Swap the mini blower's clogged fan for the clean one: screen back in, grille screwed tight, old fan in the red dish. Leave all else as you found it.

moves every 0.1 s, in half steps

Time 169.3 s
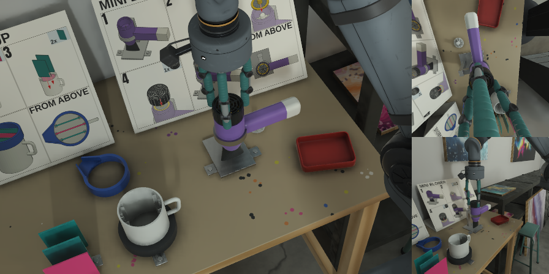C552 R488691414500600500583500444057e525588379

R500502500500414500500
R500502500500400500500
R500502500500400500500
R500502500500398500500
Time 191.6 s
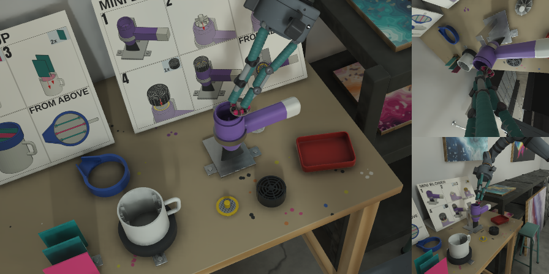C552 R494685414447571454553570547015e554601403

hold
R520502482500508500500
R545506466500516500500
R570518461501524502500
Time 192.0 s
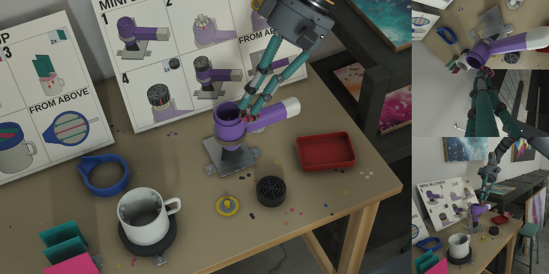C552 R500686409443571459557570542015e558596399

R584534469498530501500
R583552488497530499500
R577564507499528498500
R572570519499528498500
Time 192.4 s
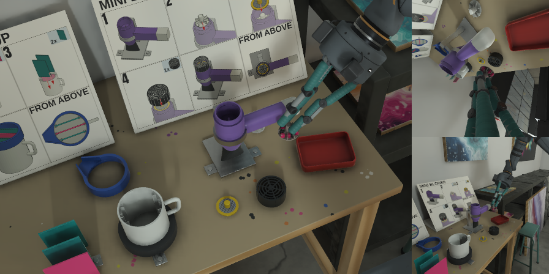C552 R516697407435570471564571529015e573595398

R572570522499526498500
R571570520502526499500e560542521
R568566519502526499500
R556552514502522499500
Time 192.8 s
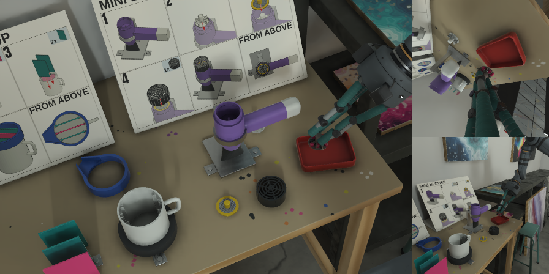C552 R534714412430570486569571514015e586605404

R538538511501516497500
R519520505499508498500
hold
hold
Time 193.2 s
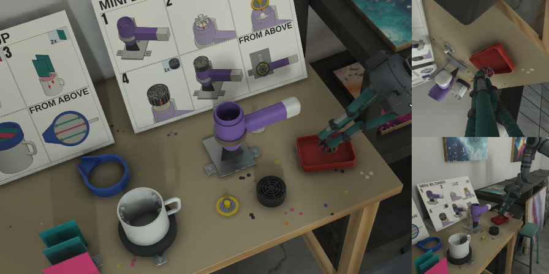C552 R537717413430570490570571510015e591609406

hold
hold
hold
R498514501
R497530502
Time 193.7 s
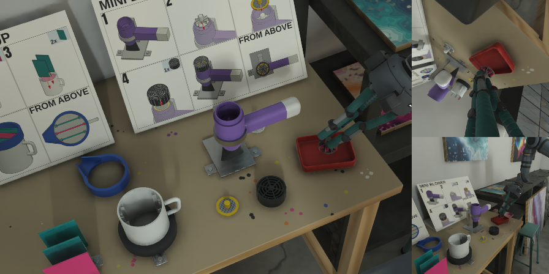C552 R537718413430570490570571510015e590609407

R497534502
R499532503
R500524500502502499500
R500514500502502499510
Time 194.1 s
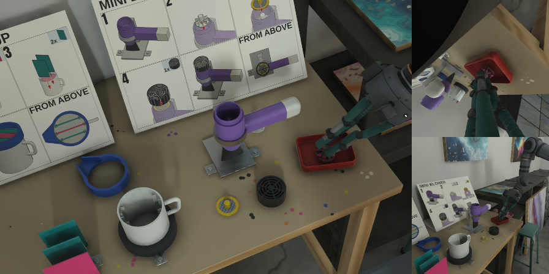C552 R537725414430570490570571510015e590616410

R500506500502500499509
R501502502499500498500
hold
R500500500
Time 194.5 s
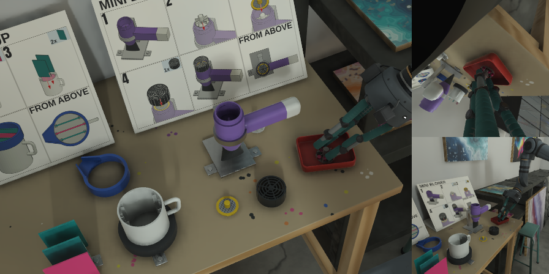C552 R537726414430571490570571510024e590616410

hold
hold
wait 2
R502476503501504497500
R503452514502510495504
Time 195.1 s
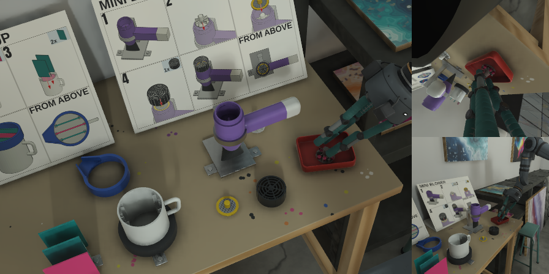C552 R537723414431572492571569509024e589614409

R506440536501524486500
R512438558499538478500
R508440571498546471500
R500446573495550471500
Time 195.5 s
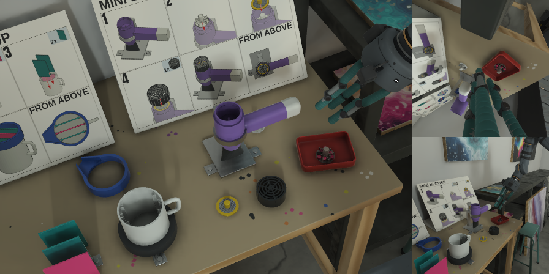C552 R539709427445583510582556485028e584596398

R481462565493546474500
R468478554492540477500
R461484549492538477500
R451492543492538477500
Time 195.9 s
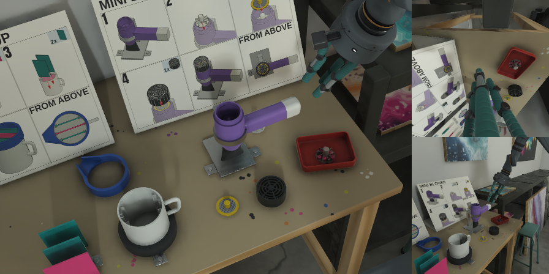C552 R532704439464592518580540456028e569588393

R441502538490538478500
R434510530488538479500e379512505
R431522516486542478500e373524502
R427532497483546477500e375538501
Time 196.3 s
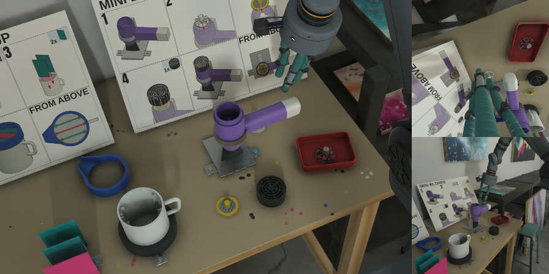C552 R517707444483597515567523430028e545591394

R430542482481548478500
R435550470479548479500
R444548469481542483500
R457536476487532489500
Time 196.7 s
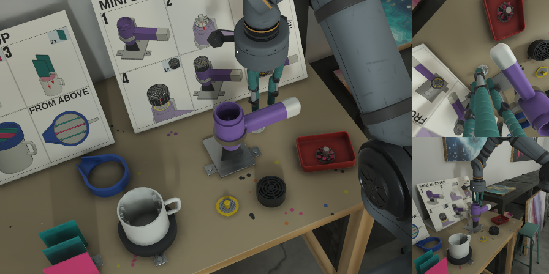C552 R504716438499600503542503409028e524602396

R475522484493518495500
R492508493497506499500
hold
R500500500500500500500
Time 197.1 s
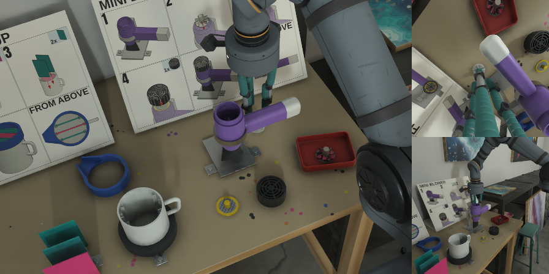C552 R502718436500600500537500407028e521605397

R500500500
hold
R500512500
R501532502
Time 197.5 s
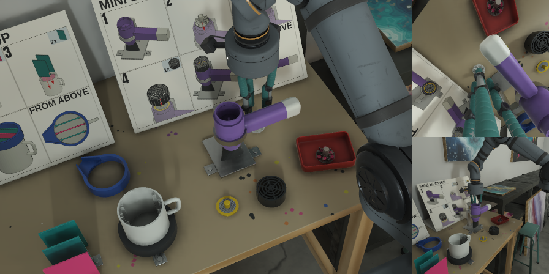C552 R502720436500600500537500407028e520606397

R500540504
R499538503
R500524500
R500510500
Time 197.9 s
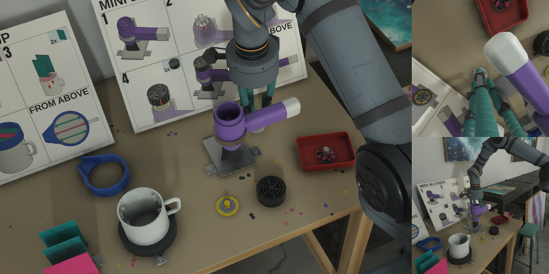C552 R502727437500600500537500407028e519611400

hold
R500500500500500500472
hold
hold
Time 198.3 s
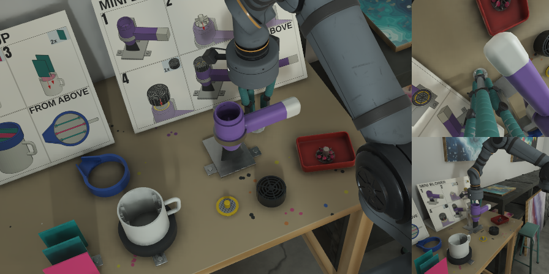C552 R502727437500600500537500407016e519611400

hold
hold
hold
hold
